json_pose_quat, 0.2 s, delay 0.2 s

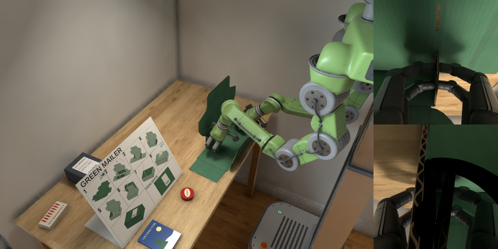R 468 -120 32, 68 -2 -74, 1 100 -1, 21, tips 18 -15 127, 18 22 129, -18 16 127, -18 -13 126. L 490 117 35, 29 1 -96, -1 100 0, 0, tips 18 9 129, 18 -6 129, -18 -7 129, -18 8 129. Base. Camera 6 1088 1042, 42 -65 -63, -84 -54 -1
{"right": {"position": [0.468, -0.120, 0.032], "rotation": [0.362, 0.001, 0.932, -0.008], "gripper": 0.021, "thumb": [0.018, -0.015, 0.127], "index": [0.018, 0.022, 0.129], "middle": [-0.018, 0.016, 0.127], "ring": [-0.018, -0.013, 0.126]}, "left": {"position": [0.490, 0.117, 0.035], "rotation": [0.149, -0.007, 0.989, 0.002], "gripper": 0.000, "thumb": [0.018, 0.009, 0.129], "index": [0.018, -0.006, 0.129], "middle": [-0.018, -0.007, 0.129], "ring": [-0.018, 0.008, 0.129]}, "base": [0.000, 0.000, 0.000]}

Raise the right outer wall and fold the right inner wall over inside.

{"right": {"position": [0.465, -0.123, 0.016], "rotation": [0.367, 0.004, 0.930, 0.000], "gripper": 0.004, "thumb": [0.018, -0.015, 0.128], "index": [0.018, 0.014, 0.125], "middle": [-0.018, 0.012, 0.125]}, "left": {"position": [0.490, 0.118, 0.033], "rotation": [0.148, -0.010, 0.989, 0.003], "thumb": [0.018, 0.000, 0.124], "index": [0.018, 0.011, 0.119], "middle": [-0.018, 0.014, 0.110], "ring": [-0.018, -0.014, 0.112]}}
